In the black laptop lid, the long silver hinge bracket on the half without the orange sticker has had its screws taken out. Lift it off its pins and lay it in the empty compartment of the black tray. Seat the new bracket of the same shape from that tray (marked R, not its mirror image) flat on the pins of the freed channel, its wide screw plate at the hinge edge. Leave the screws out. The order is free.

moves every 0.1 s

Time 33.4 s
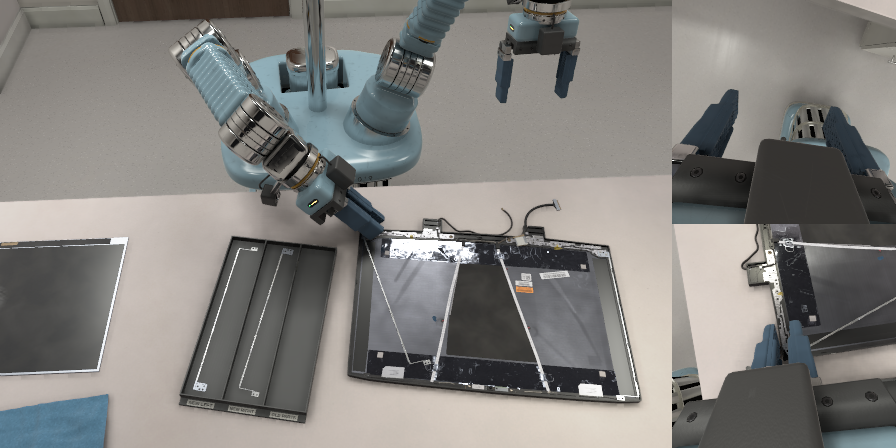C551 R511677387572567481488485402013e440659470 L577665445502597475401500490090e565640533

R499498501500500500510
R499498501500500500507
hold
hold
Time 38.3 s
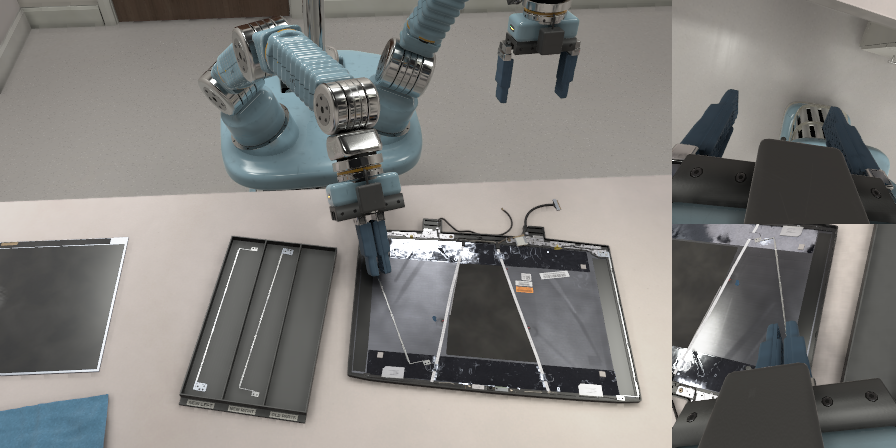C551 R511677367519568429403500474007e465660476 L577665445502597475401500490090e565640533

hold
hold
R498499501
R498500501
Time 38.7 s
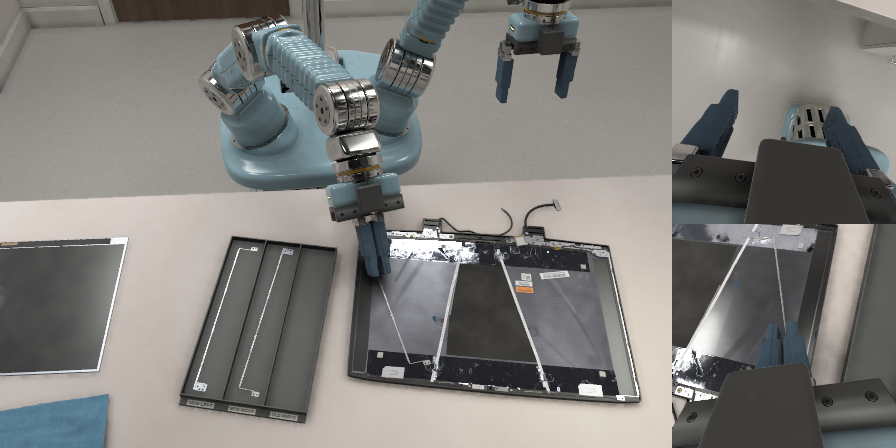C551 R511677367519568429403500474007e465660477 L577665445502597475401500490090e565640533

hold
hold
R499499501
R499500501
hold
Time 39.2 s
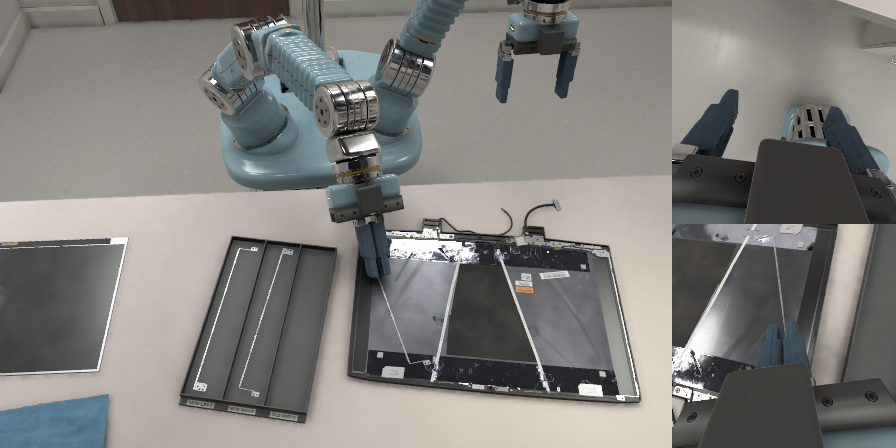C551 R511678367519568429403500474007e464660477 L577665445502597475401500490090e565640533

hold
R499499501
R499500501
hold
R499500501
hold
R499498501
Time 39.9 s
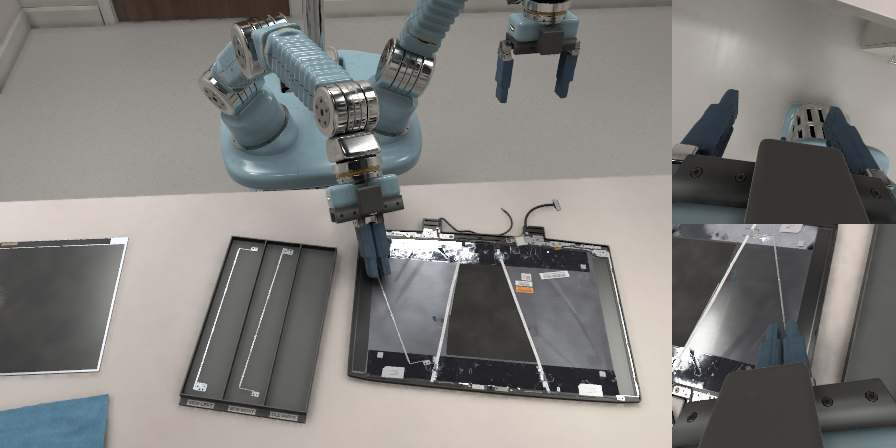C551 R511678367519568429403500474007e464659477 L577665445502597475401500490090e565640533

hold
hold
R499499501
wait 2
R499498500
R499497500500500500497
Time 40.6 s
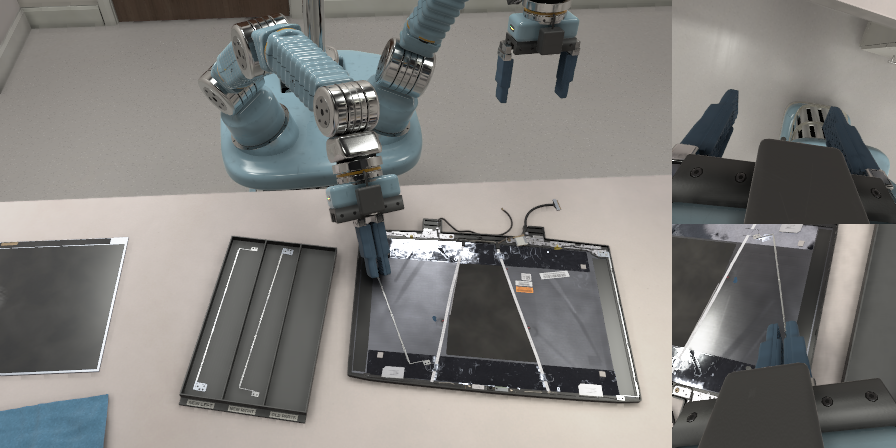C551 R511678367519568429403500474007e464660477 L577665445502597475401500490090e565640533

hold
hold
hold
R499498501500500500497
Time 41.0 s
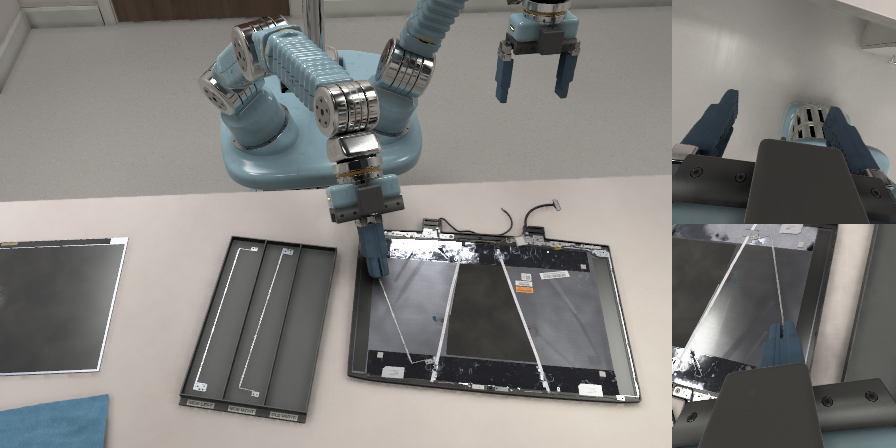C551 R511678366519568429403500474001e465660477 L577665445502597475401500490090e565640533

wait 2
R499498501500500500504
R499498501500500500490
R499499501500500500504
hold
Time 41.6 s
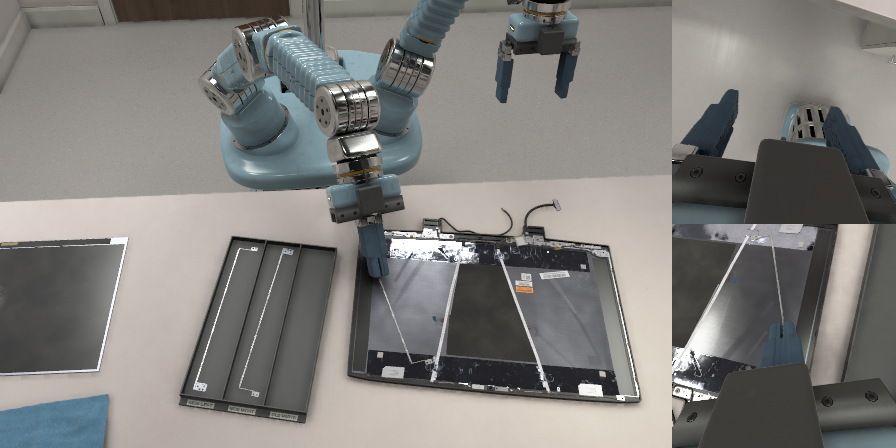C551 R511678367518568429403500474001e465660476 L577665445502597475401500490090e565640533

R499498501
hold
hold
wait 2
R499496501
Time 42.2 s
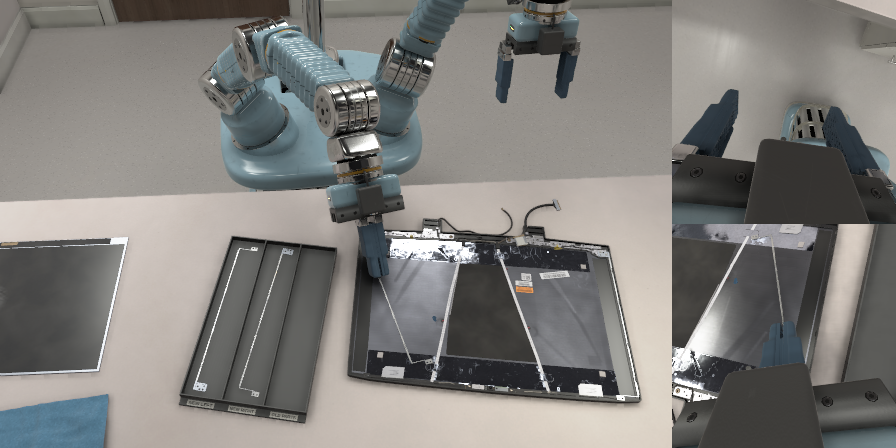C551 R511678367518568429403500474001e465660476 L577665445502597475401500490090e565640533

R499493501
R497487501500501500500
R493482500500503499500
R478482497500509499500
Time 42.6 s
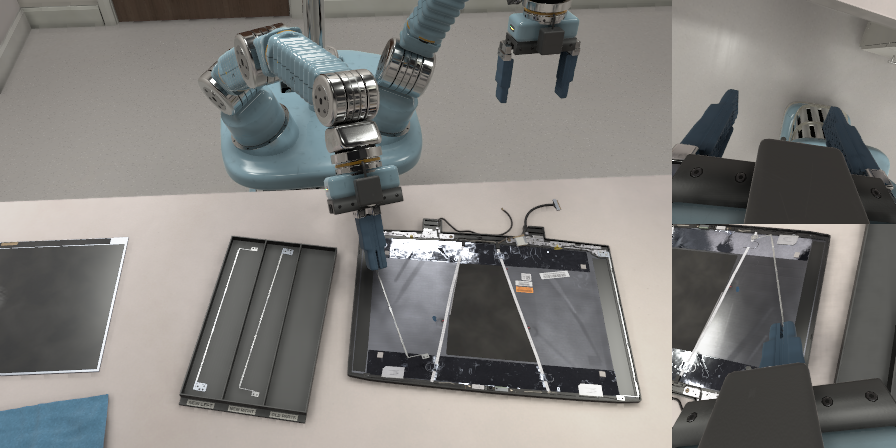C551 R509672366517568429403500477001e466663474 L577665445502597475401500490090e565640533

R462487493500514500500
R453492492500518500500
R454496492500518500500
R460499492499516500500
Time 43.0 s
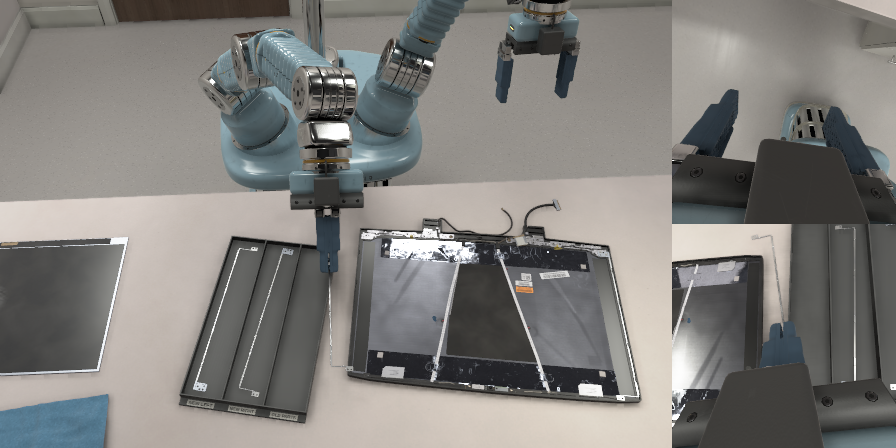C551 R491670363499569427400500501001e463663473 L577665445502597475401500490090e565640533

R467501491499514500500
R477505490500511500500
R486508489500508500500
R493507492e503528477
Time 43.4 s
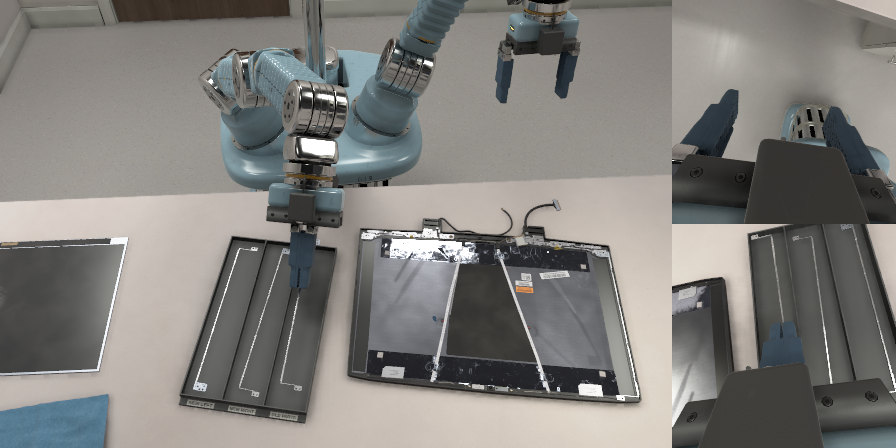C551 R483673358489568428401500515001e463669467 L577665445502597475401500490090e565640533

hold
hold
R499498502500500500500
hold
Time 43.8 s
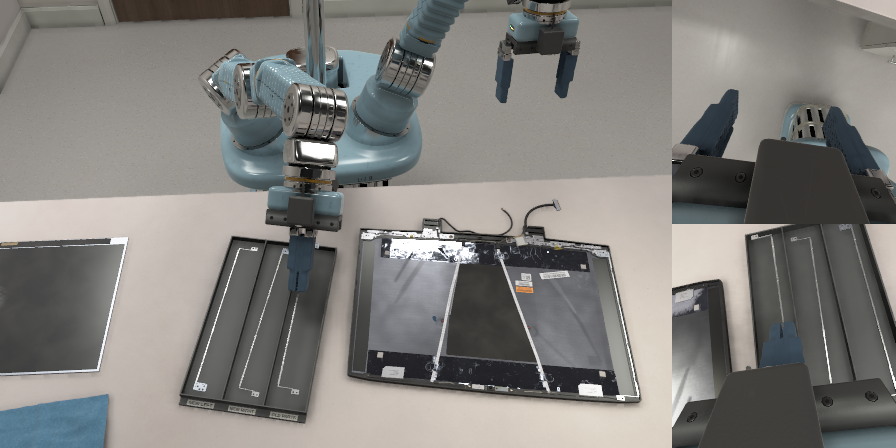C551 R483673358489568428401500516001e463673464 L577665445502597475401500490090e565640533

hold
hold
R499500501e500496502
R499502500e500493505
R500503500
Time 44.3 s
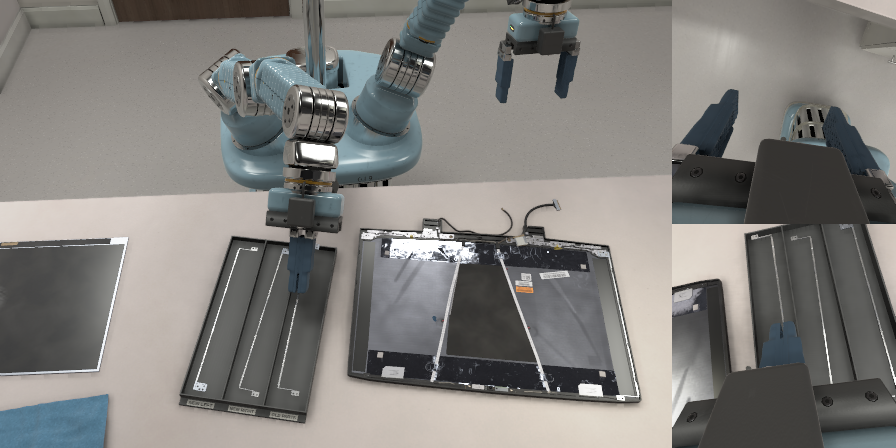C551 R483674358489568428401500516001e463672465 L577665445502597475401500490090e565640533

R500505500
R500505499500499500500
R499504499
R499503499
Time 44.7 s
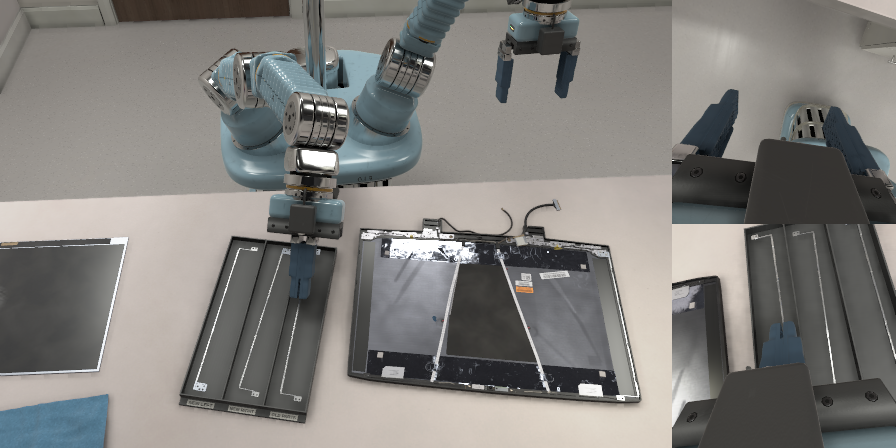C551 R483676357489569428401500515001e463670467 L577665445502597475401500490090e565640533

R499501500
R499501501
hold
hold
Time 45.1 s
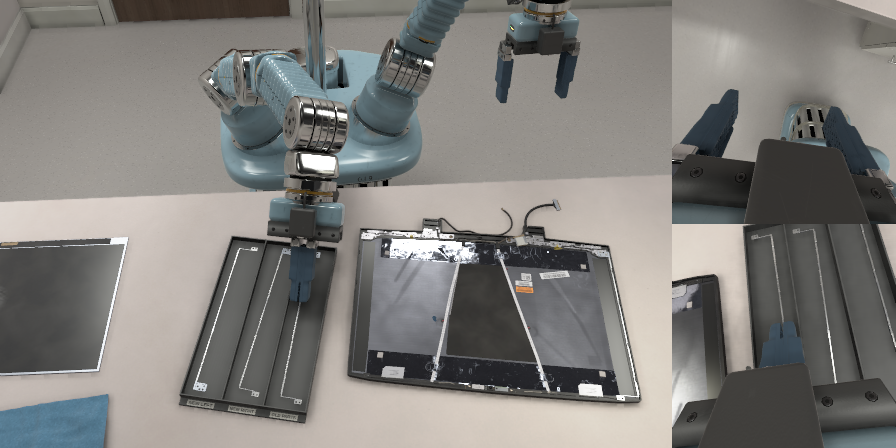C551 R483677357489569428401500515001e463669468 L577665445502597475401500490090e565640533

R499498501
hold
hold
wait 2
R499499501
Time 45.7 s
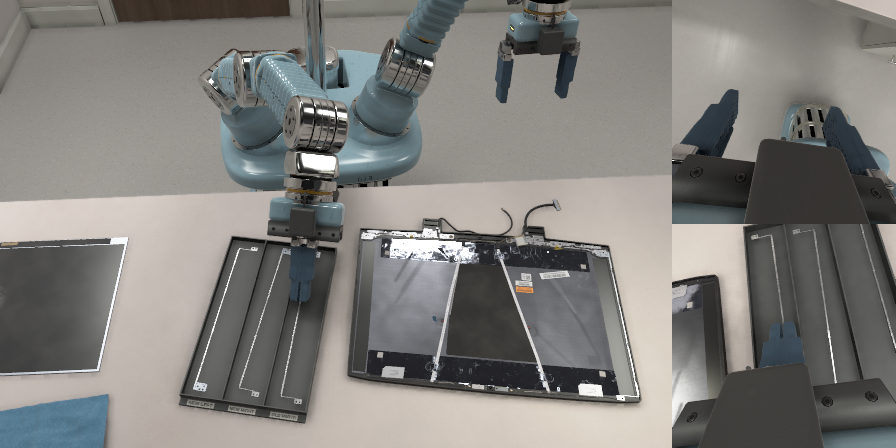C551 R483677356489569428401500515001e463669467 L577665445502597475401500490090e565640533

R499500501
hold
hold
R499500502
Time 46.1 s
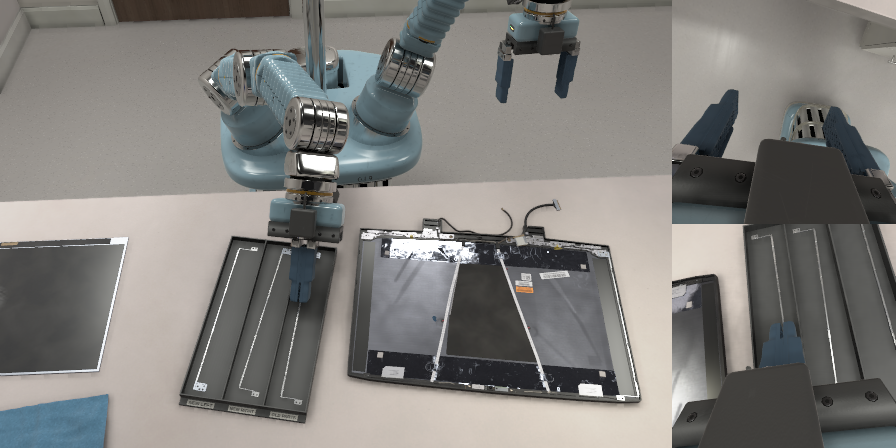C551 R483677356489569428401500515001e464669467 L577665445502597475401500490090e565640533

hold
R499499501
hold
hold
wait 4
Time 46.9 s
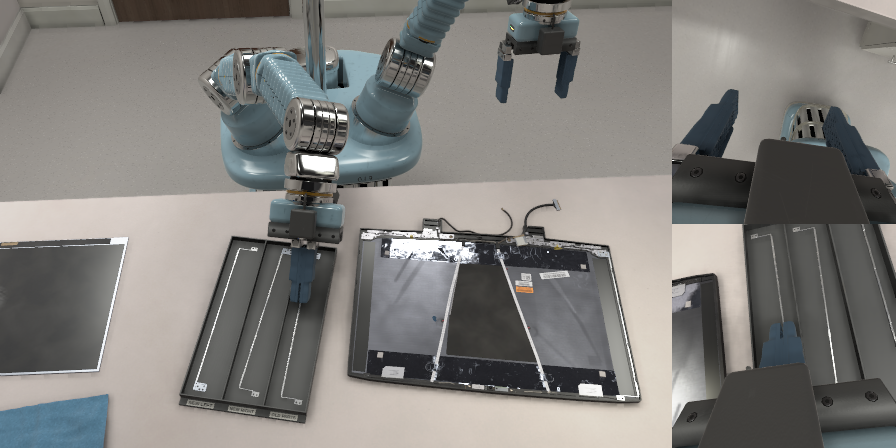C551 R483678356489569428401500515001e463668468 L577665445502597475401500490090e565640533

R499498501500500500510
R499498501500500500507
hold
hold
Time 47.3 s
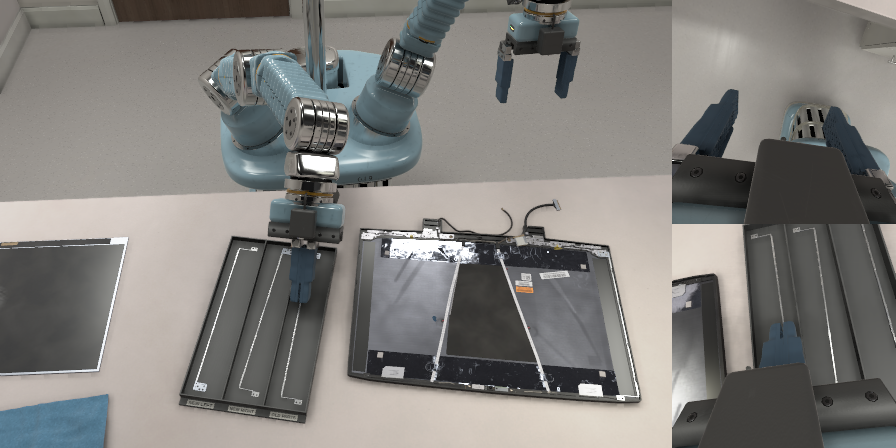C551 R483678356489569428401500515001e464669468 L577665445502597475401500490090e565640533

hold
hold
hold
hold
R499498502
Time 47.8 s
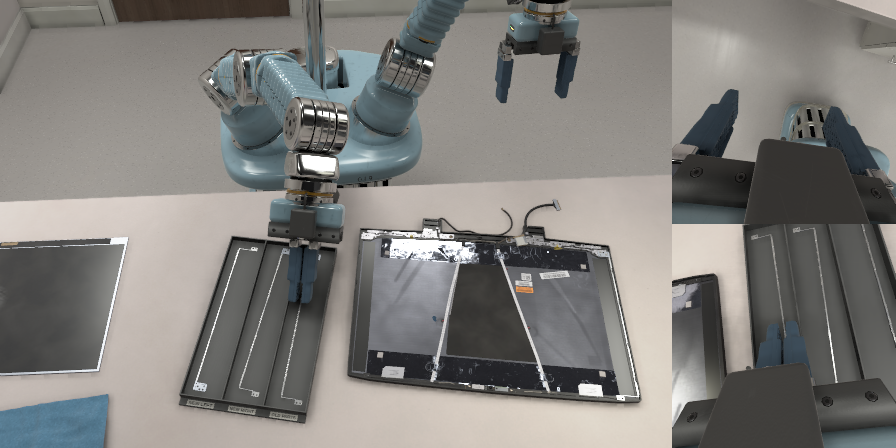C551 R483678356489569428401500515007e464669468 L577665445502597475401500490090e565640533

hold
hold
hold
R498495503
R497491505
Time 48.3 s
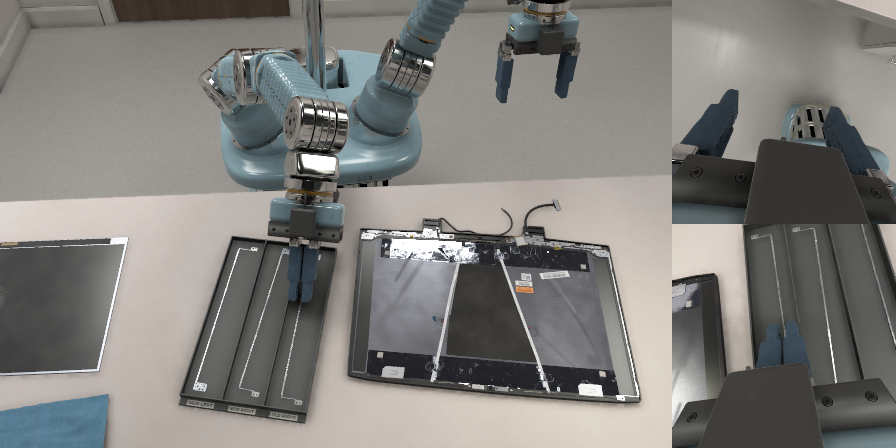C551 R483677357489569428401500515007e463668468 L577665445502597475401500490090e565640533

R496488506
R493488507500501500500
R483489506500503500500
R475491505499504500500
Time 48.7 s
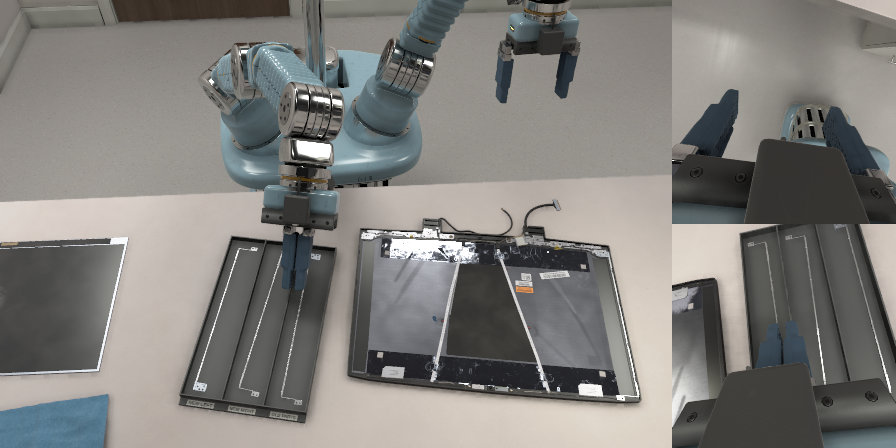C551 R481673359488569428401500516007e462666470 L577665445502597475401500490090e565640533

R474493503499503500500
R480496503500502500500
R489498501
hold
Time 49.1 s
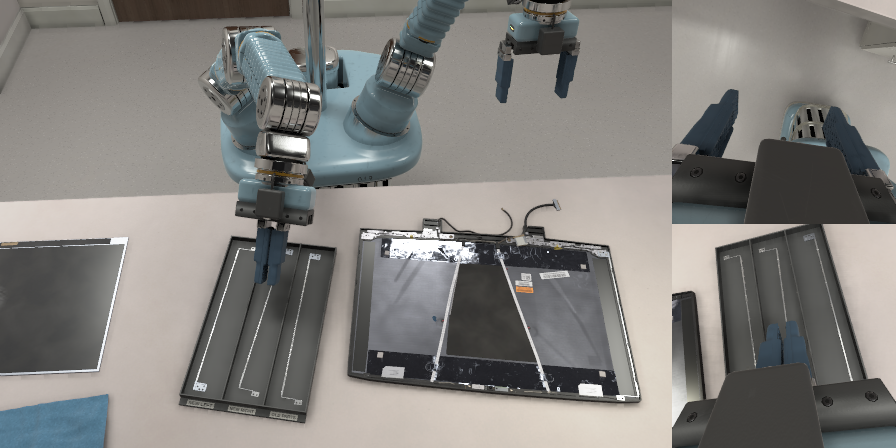C551 R472671360485568428402500520007e459661473 L577665445502597475401500490090e565640533

R499499501
hold
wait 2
R499501501
R499504501
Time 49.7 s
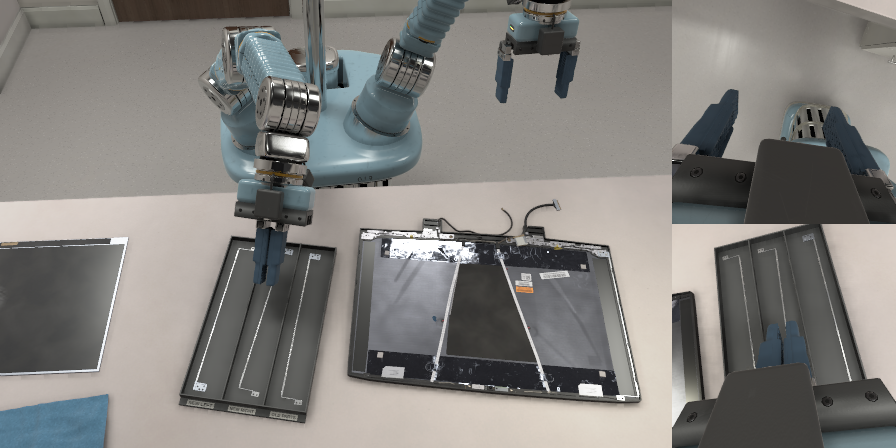C551 R472672360485568428402500520007e459661473 L577665445502597475401500490090e565640533

R499506501
R499507502
R499507502
R499507502
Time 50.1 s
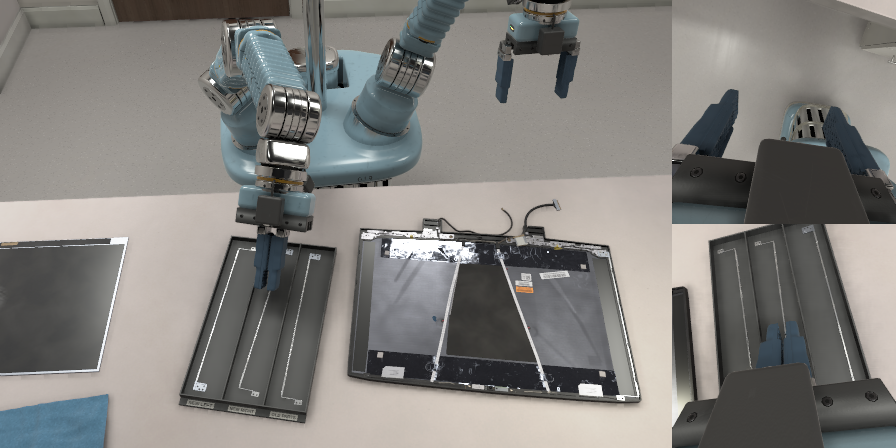C551 R472675360485568428402500520007e459659475 L577665445502597475401500490090e565640533

R500505501
R499502501
hold
hold
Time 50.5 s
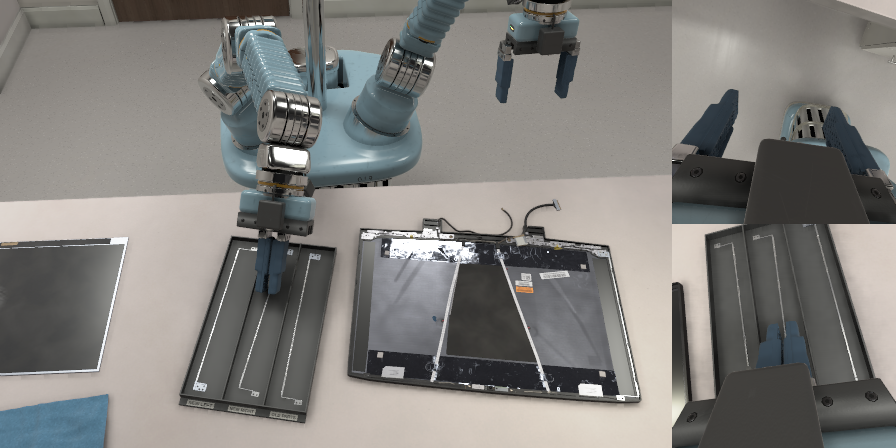C551 R472677360485568428402500520007e459658476 L577665445502597475401500490090e565640533

hold
hold
R499499501
hold
R499500501
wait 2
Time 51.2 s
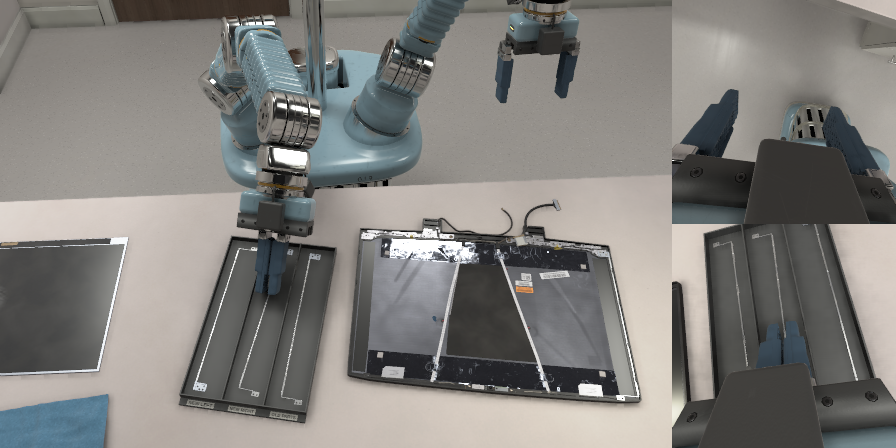C551 R472677360485568428402500520007e459658476 L577665445502597475401500490090e565640533

R499499501
hold
R499500501
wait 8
R499498500500500500497
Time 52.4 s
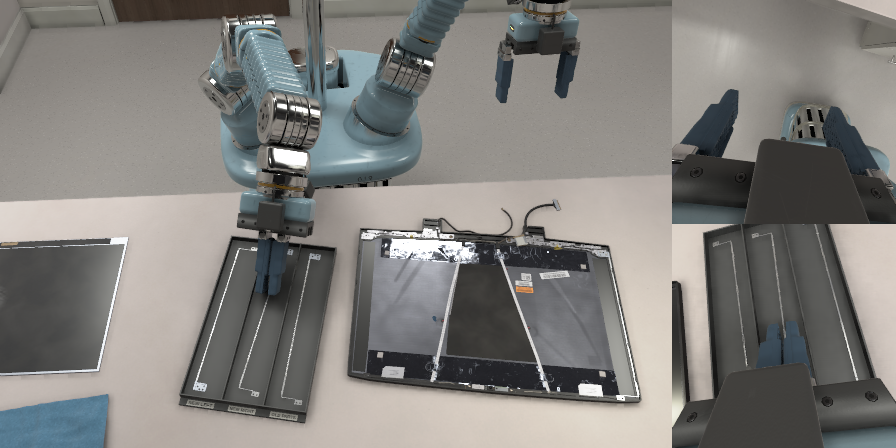C551 R472678360485568428402500520007e459657477 L577665445502597475401500490090e565640533

hold
hold
hold
hold
R499499501500500500497
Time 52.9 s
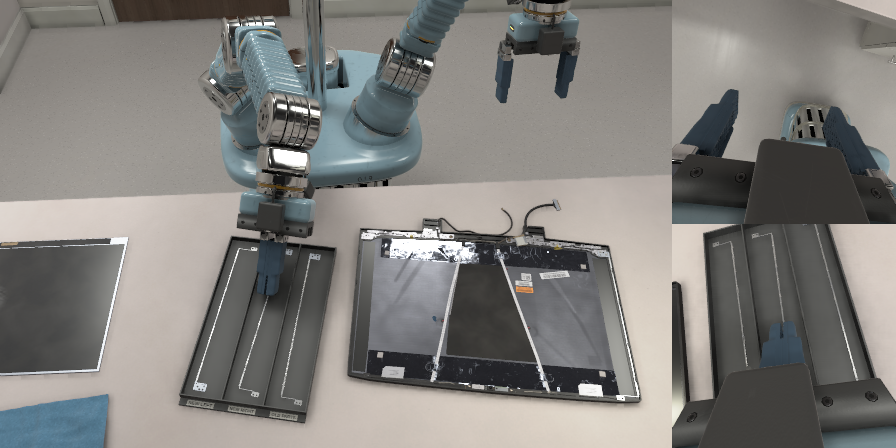C551 R472678360485568428402500520001e459658476 L577665445502597475401500490090e565640533

hold
hold
hold
hold
R499496501
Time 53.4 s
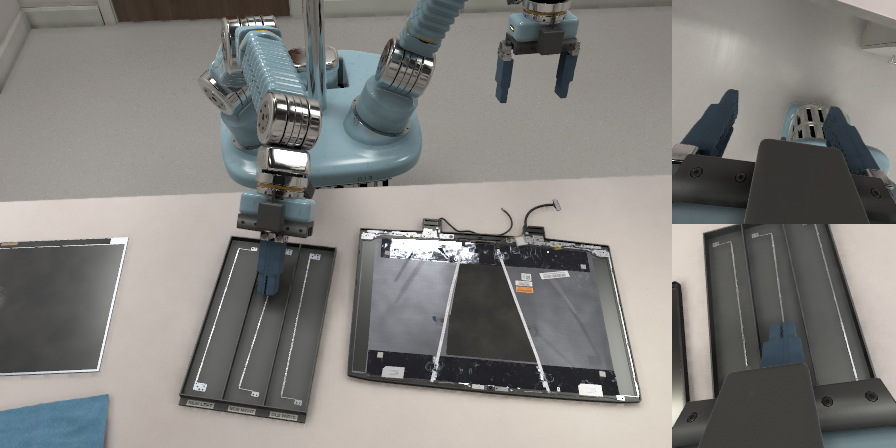C551 R472678360485568428402499520001e459658476 L577665445502597475401500490090e565640533

R500493501
R503486502
R509481504500499499500
R524483508500498499500
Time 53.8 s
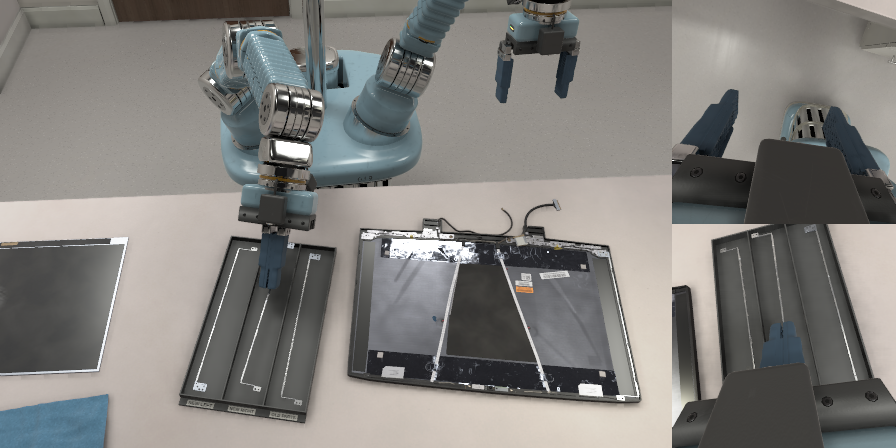C551 R474673360486568428402500519001e459660474 L577665445502597475401500490090e565640533

R538488512499496500500
R548494515499495500500
R548497516500495500500
R542501513500496500500
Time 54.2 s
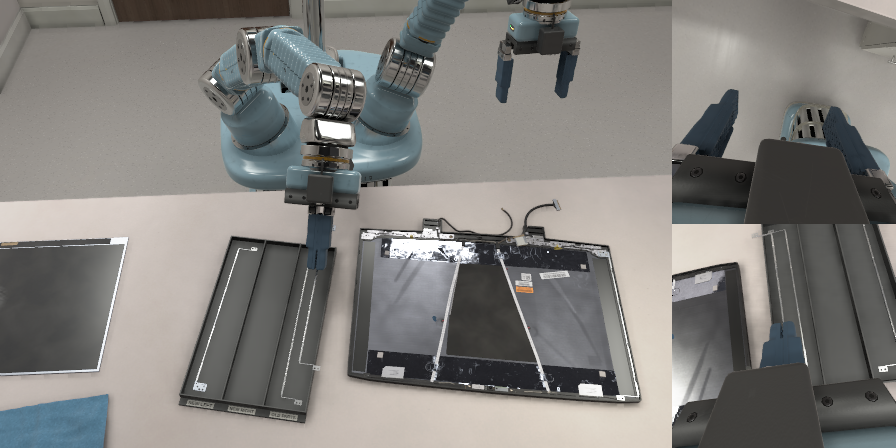C551 R491670365490568427401500513001e467663474 L577665445502597475401500490090e565640533

R535503509500497500500
R525506506500498500500
R517509503500498500500
R508505502
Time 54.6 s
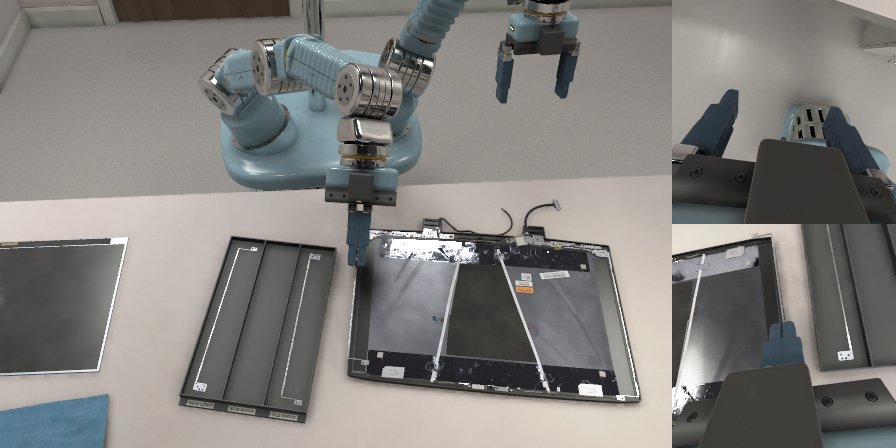C551 R503673368492568427401500510001e472667474 L577665445502597475401500490090e565640533

hold
hold
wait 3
R498498500
hold
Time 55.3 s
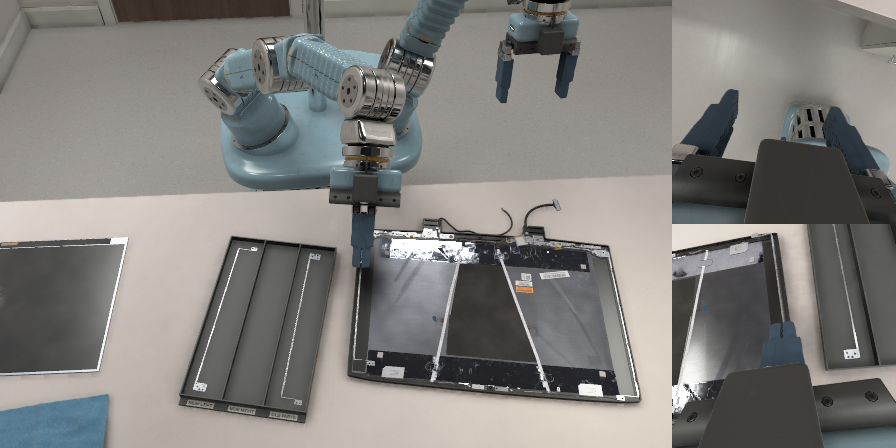C551 R504674368493568427400500509001e473667474 L577665445502597475401500490090e565640533

hold
hold
R499500501
hold
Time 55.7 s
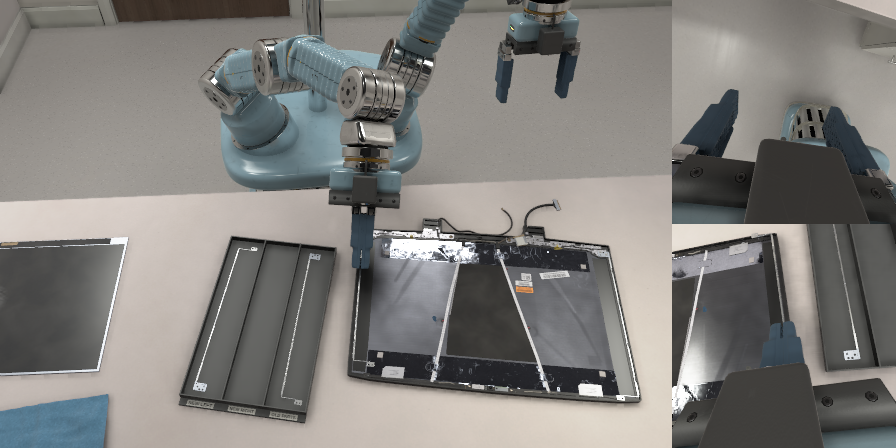C551 R504674367493568427400500510001e472667474 L577665445502597475401500490090e565640533

R498501500
R498502499
R498502499
R498502499
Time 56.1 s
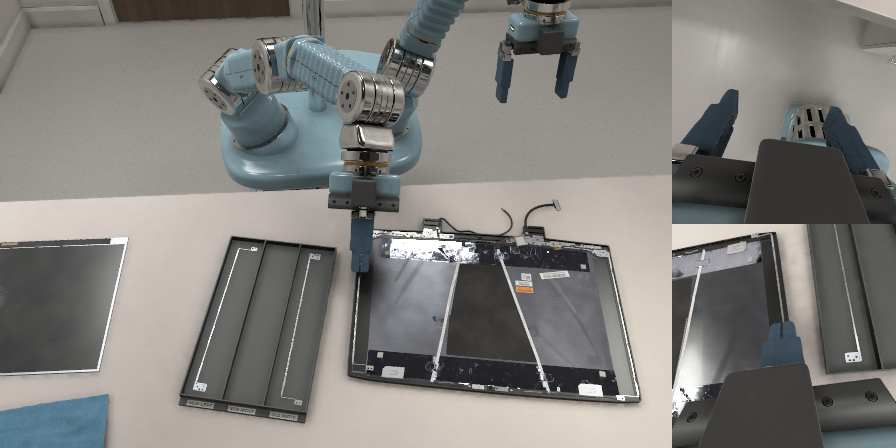C551 R504675367493568427400500510001e472667474 L577665445502597475401500490090e565640533

R498502499
R498502499500501499500
R499501500
R499500501
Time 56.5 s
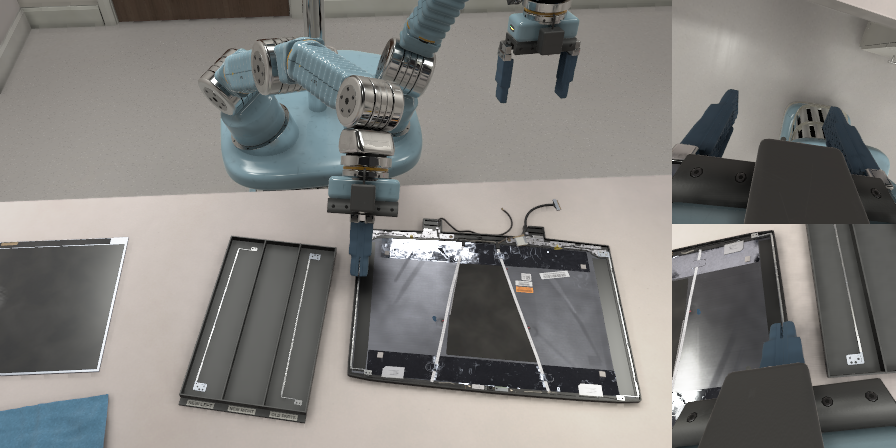C551 R503677366493568427401500510001e472667474 L577665445502597475401500490090e565640533

R499499501
hold
hold
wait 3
R499499501499500500500
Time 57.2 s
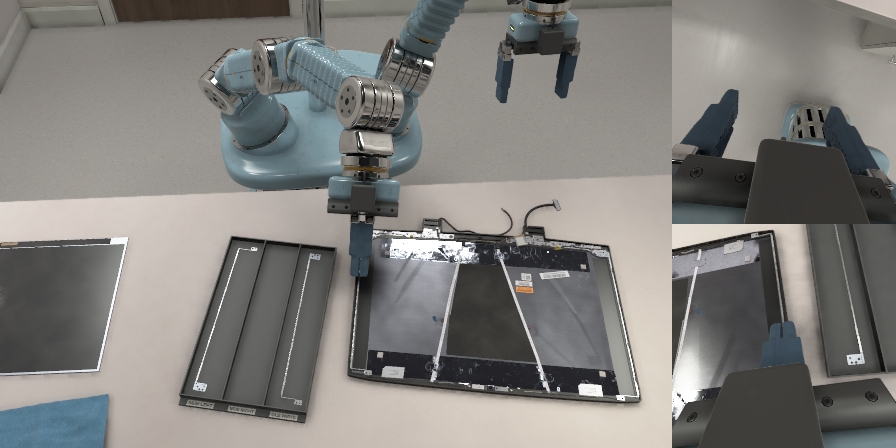C551 R503677366493568427401500510001e472667474 L577665445502597475401500490090e565640533

hold
R499498502499500500500
R499499501499500500500
hold
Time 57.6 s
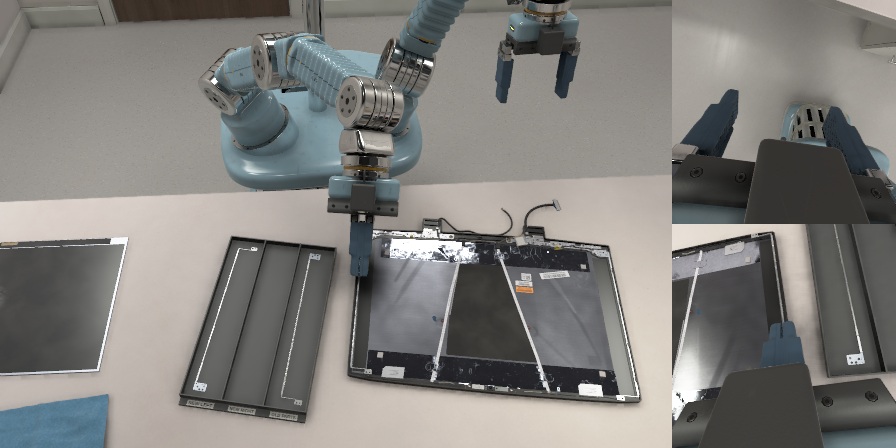C551 R503677366493567426401500510001e472665475 L577665445502597475401500490090e565640533

R499499501499500500500
hold
R499498501498500500500
hold
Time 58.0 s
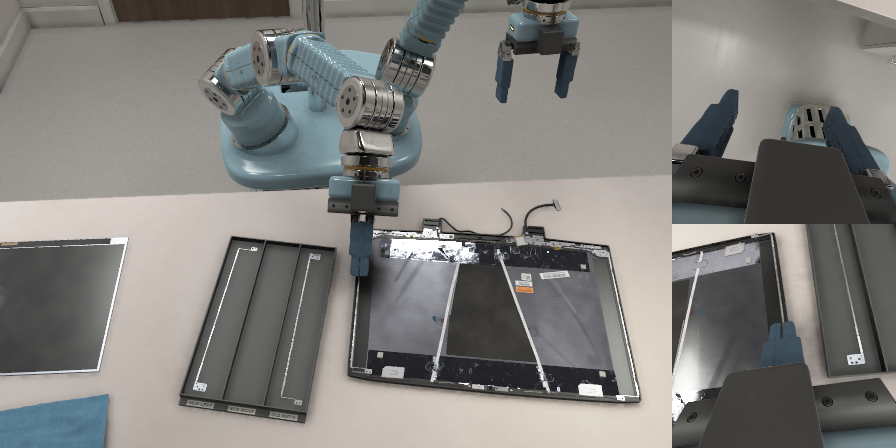C551 R503677366492566425401500510001e472664477 L577665445502597475401500490090e565640533

hold
hold
hold
R499499501499500500500
hold
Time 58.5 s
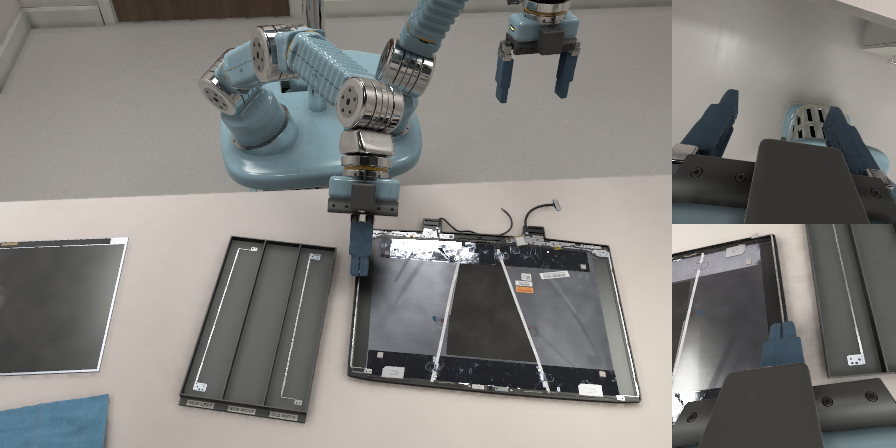C551 R503677366492565424401500510001e472663478 L577665445502597475401500490090e565640533

hold
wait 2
R499499501501500500500
hold
R499499501501500500500
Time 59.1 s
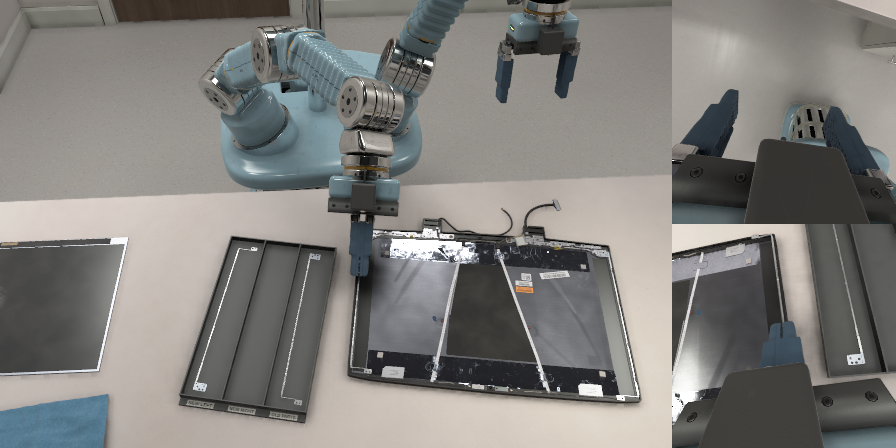C551 R503677366492566425401500510001e472664477 L577665445502597475401500490090e565640533

hold
R499499500501500500500
hold
R498499500501499500500
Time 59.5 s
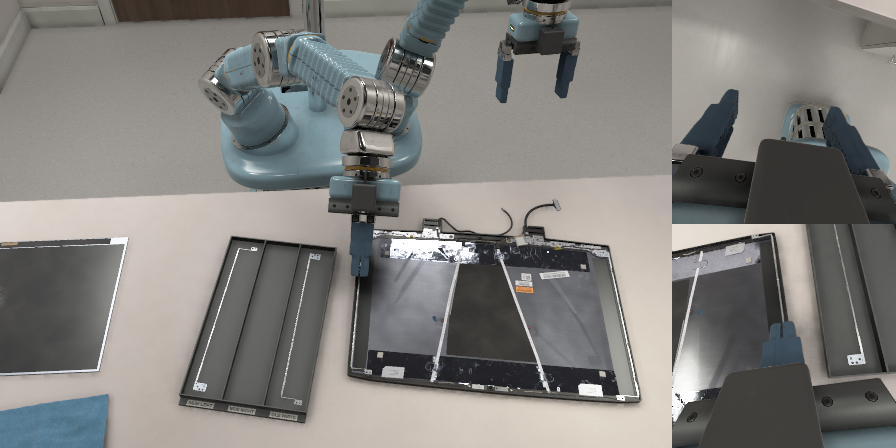C551 R503677366492566426401500511001e472665476 L577665445502597475401500490090e565640533

R499499501501499499500
R499499501501500499500
hold
hold
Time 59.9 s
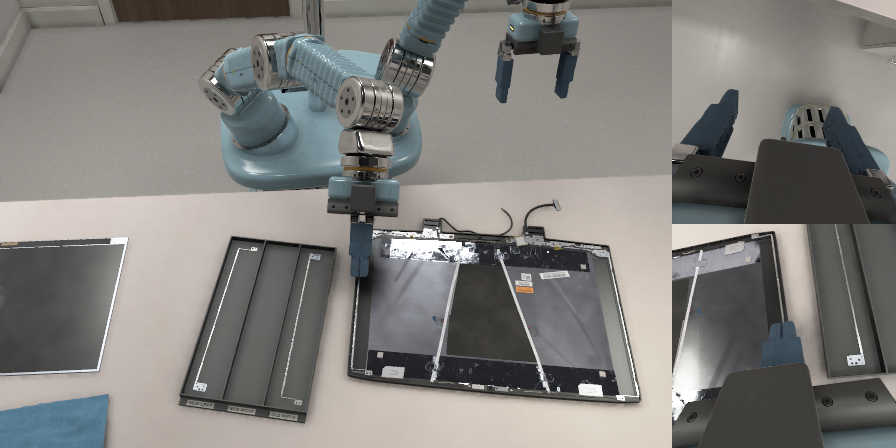C551 R503677366493567426400500510001e472666475 L577665445502597475401500490090e565640533

hold
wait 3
R499498500
hold
hold
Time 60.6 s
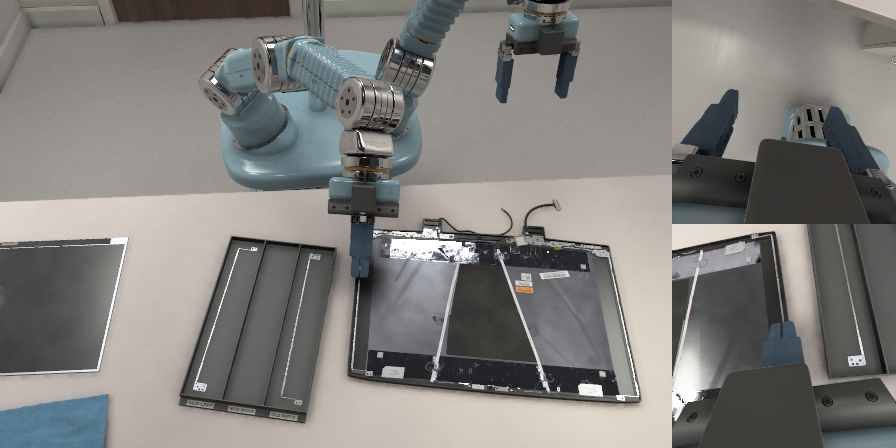C551 R503677366493568427401500510001e472667474 L577665445502597475401500490090e565640533

R498498501500500500500
hold
hold
hold
R499499501
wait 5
R499498500
hold
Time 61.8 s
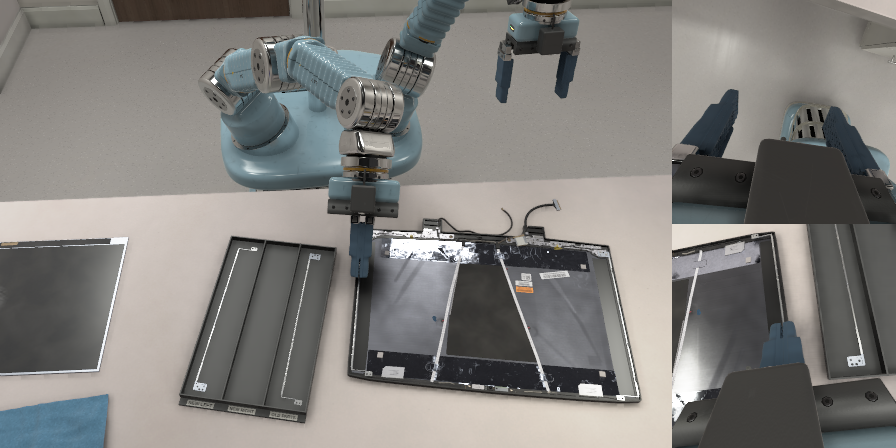C551 R503677365493568427401500510001e472667474 L577665445502597475401500490090e565640533

hold
R499498502
hold
hold
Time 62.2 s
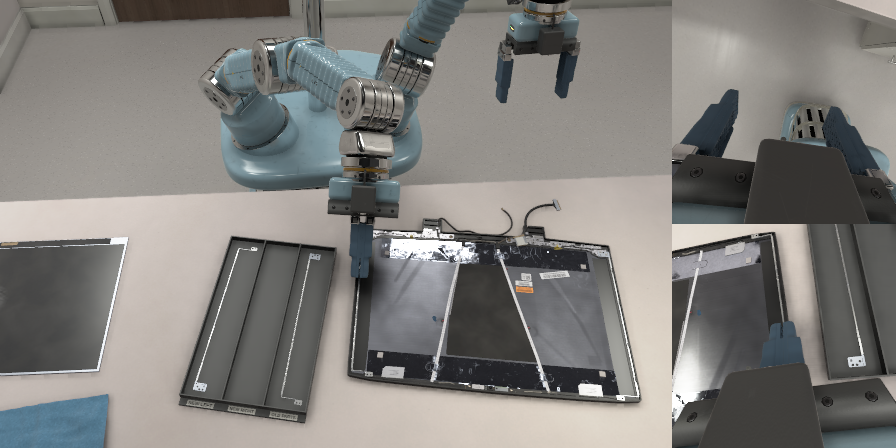C551 R503677365493568427401500510001e472667474 L577665445502597475401500490090e565640533

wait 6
R498499502
hold
hold
hold
hold
hold
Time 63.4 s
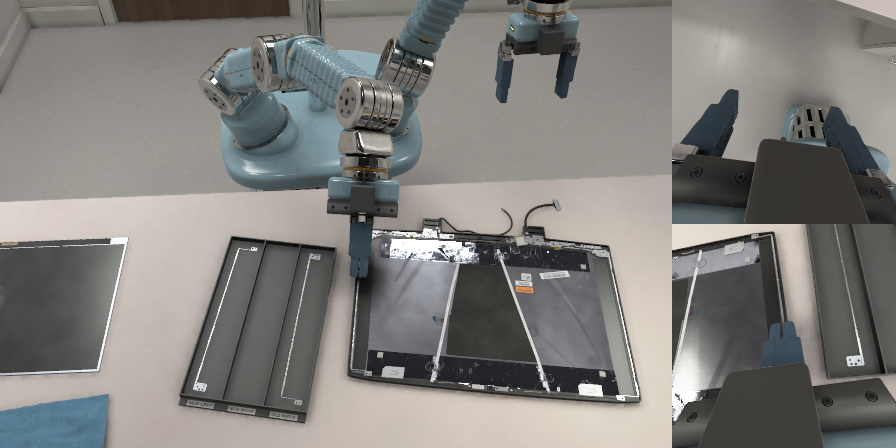C551 R503677366493568427401500510001e472666475 L577665445502597475401500490090e565640533

hold
hold
hold
hold
hold
R500498500
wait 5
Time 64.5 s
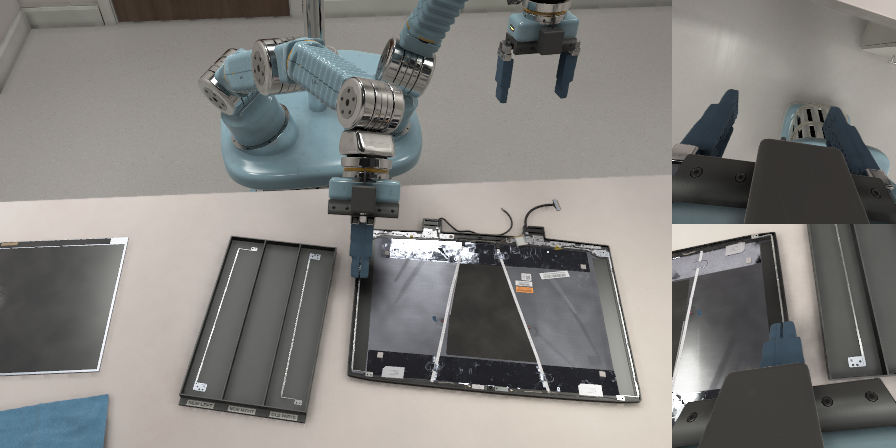C551 R504677365493568427401500510001e472667474 L577665445502597475401500490090e565640533

R498498502
hold
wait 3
R499499501
hold
